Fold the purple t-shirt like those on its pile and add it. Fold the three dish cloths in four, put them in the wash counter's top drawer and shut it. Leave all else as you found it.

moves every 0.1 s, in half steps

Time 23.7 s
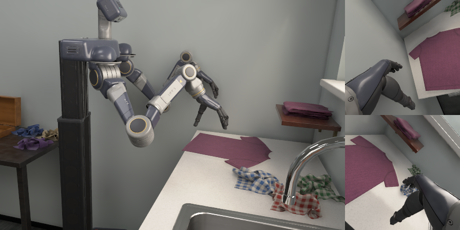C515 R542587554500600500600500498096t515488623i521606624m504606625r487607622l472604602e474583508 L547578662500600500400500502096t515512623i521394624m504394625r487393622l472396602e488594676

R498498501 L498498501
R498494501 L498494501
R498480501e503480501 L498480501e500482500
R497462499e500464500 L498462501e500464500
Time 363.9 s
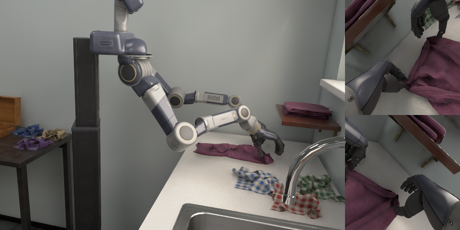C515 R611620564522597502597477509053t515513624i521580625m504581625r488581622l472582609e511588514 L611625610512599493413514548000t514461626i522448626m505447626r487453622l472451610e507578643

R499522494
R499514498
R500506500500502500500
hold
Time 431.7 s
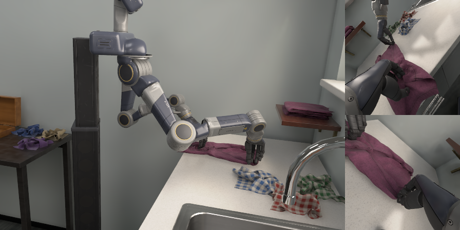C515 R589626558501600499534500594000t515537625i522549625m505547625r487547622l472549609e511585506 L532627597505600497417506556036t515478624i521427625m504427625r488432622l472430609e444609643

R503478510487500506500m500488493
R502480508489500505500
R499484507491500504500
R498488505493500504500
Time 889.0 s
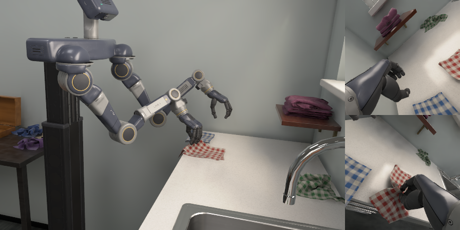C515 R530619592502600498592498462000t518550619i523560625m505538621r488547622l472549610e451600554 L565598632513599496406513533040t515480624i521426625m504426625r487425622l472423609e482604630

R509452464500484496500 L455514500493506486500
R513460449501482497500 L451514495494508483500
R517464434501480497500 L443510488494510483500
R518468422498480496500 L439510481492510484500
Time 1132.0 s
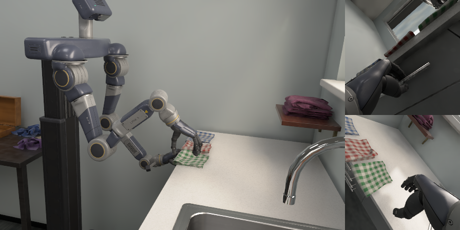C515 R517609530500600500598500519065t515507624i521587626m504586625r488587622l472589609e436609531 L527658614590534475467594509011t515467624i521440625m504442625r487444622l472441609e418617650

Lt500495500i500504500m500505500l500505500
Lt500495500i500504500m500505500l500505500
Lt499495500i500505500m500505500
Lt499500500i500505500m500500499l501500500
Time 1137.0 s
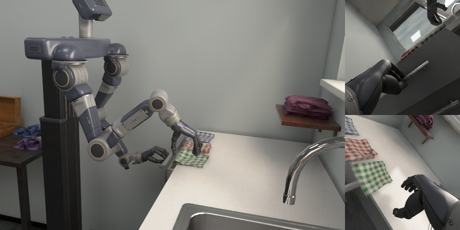C515 R517609530500600500598500519065t515507624i521587626m504586625r488587622l472589609e436609531 L498659621591534477468594512000t516459624i522447625m502451625r487446622l472445610e397610658

L465498510
L465498510
L463498511
L463498511
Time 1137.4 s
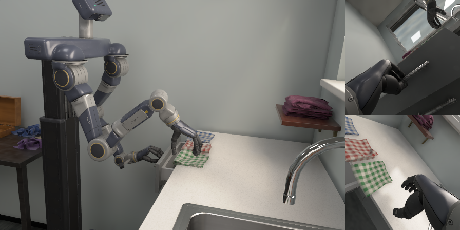C515 R517609530500600500598500519065t515507624i521587626m504586625r488587622l472589609e436609531 L491659623591533477469594512000t516459624i522447625m502451625r487446622l472445610e393608659

L465498510
L465498510497502499500
L465498510
L467498510498500501500
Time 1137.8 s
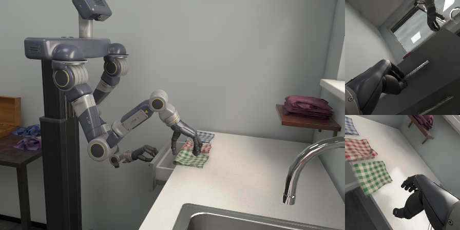C515 R517609530500600500598500519065t515507624i521587626m504586625r488587622l472589609e436609531 L484659625591533477469594512000t516459624i522447625m502451625r487446622l473445609e390606660

L471498510
L475498508
L481498507497500499500
L485498505
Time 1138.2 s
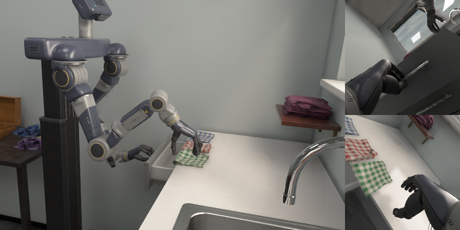C515 R517609530500600500598500519065t515507624i521587626m504586625r488587622l472589609e436609531 L480659626592533477469594512000t516459624i522447625m502451625r487446622l473445609e388604661

L489498505
L491498504
hold
hold
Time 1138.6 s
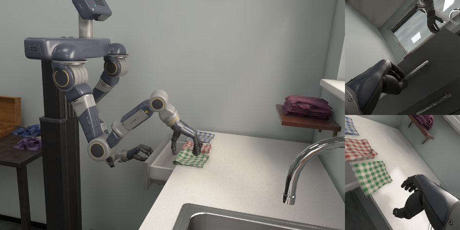C515 R517609530500600500598500519065t515507624i521587626m504586625r488587622l472589609e436609531 L479659626592533477469594512000t516459624i522447625m502451625r487446622l473445609e388604661

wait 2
L495498503
L493498504
L489498505
L487498506498500501500
L485498505
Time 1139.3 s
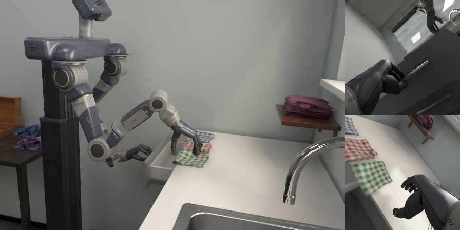C515 R517609530500600500598500519065t515507624i521587626m504586625r488587622l472589609e436609531 L477659626592533477469594512000t516459624i522447625m502451625r487446622l473445609e387604661

L485498505
L485498505498502501500
L486498507
L486498507
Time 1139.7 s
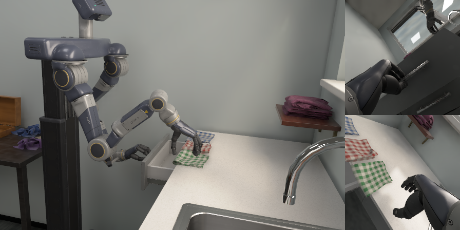C515 R517609530500600500598500519065t515507624i521587626m504586625r488587622l472589609e436609531 L475659627591533477469594513000t516459624i522447625m502451625r487446622l473445609e386603662

L485498505498500501500
L483498506
L483496506
L485496505497500504500
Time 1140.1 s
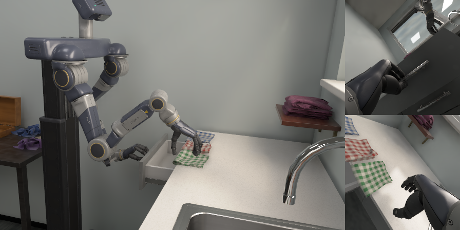C515 R517609530500600500598500519065t515507624i521587626m504586625r488587622l472589609e436609531 L473659628591534477468594513000t516459624i522447625m502451625r487447622l473445609e384602662

L486498507
L486498507
L484498508
L484498508
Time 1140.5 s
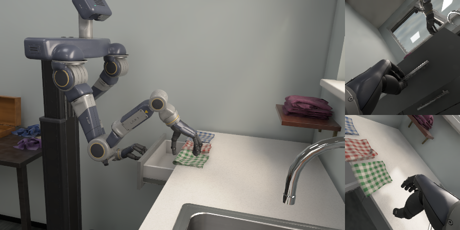C515 R517609530500600500598500519065t515507624i521587626m504586625r488587622l472589609e436609531 L470659628591535477467594513000t516459624i522447625m502451625r487446622l473445609e383601662

L486498507
L486498507
L484498508
L484496508499500503500
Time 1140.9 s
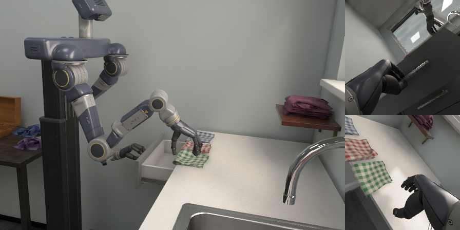C515 R517609530500600500598500519065t515507624i521587626m504586625r488587622l472589609e436609531 L468659629591535477467594513000t516459624i522447625m502451625r487446622l473445609e382600663

L486496507
L486498507
L486498507
L484496508496502502500
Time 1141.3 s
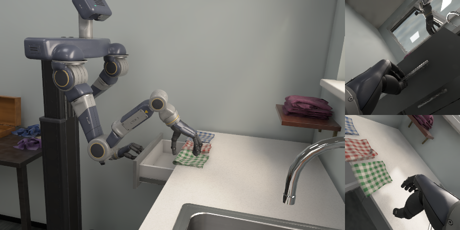C515 R517609530500600500598500519065t515507624i521587626m504586625r488587622l472589609e436609531 L466659629591536478467593514000t516459624i522447625m502451625r487447622l473446609e381599663

L484496508
L486498507
L486498507498500501500
L486498507
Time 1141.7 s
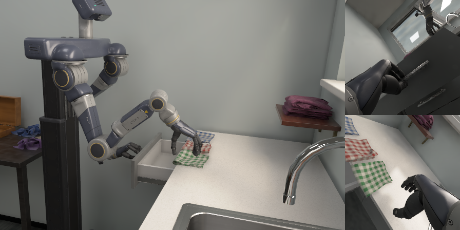C515 R517609530500600500598500519065t515507624i521587626m504586625r488587622l472589609e436609531 L463659630590536477466593514000t516459624i522447625m502451625r487447622l473446609e380598663

L484498508
L484498508496500502500
L484496508
L486496507
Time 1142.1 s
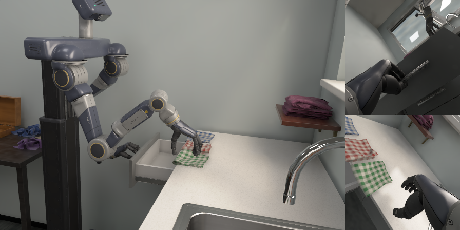C515 R517609530500600500598500519065t515507624i521587626m504586625r488587622l472589609e436609531 L460659631590537477465593514000t516459624i522447625m502451625r487447622l473446609e379597664

L486498507498500501500
L486498507
L484498508497500504500
L484498508
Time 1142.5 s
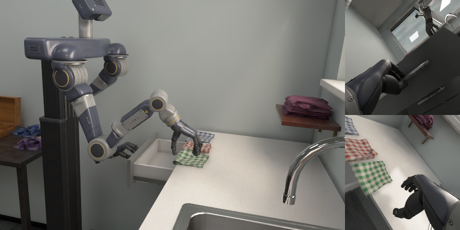C515 R517609530500600500598500519065t515507624i521587626m504586625r488587622l472589609e436609531 L458659631590538477465592514000t516459624i522447625m502451625r487447622l473446609e378596664

L484498508
L486498507
L486498507
L486498507
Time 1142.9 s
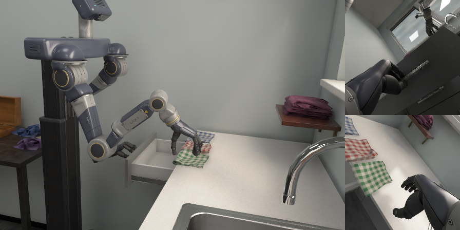C515 R517609530500600500598500519065t515507624i521587626m504586625r488587622l472589609e436609531 L456659632590538477464592514000t516459624i522447625m502451625r487447622l473446609e377595664

L484498508
L484498508
L484498508499500503500
L484498508
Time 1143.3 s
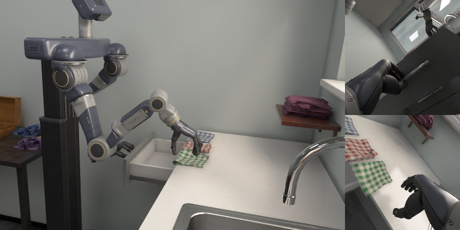C515 R517609530500600500598500519065t515507624i521587626m504586625r488587622l472589609e436609531 L453659632589539478464592515000t516459624i522447625m502451625r487447622l473446609e376594664

L484498508t503463479r501505498l499502499
L487498509496502502500
L487496509
L486496507
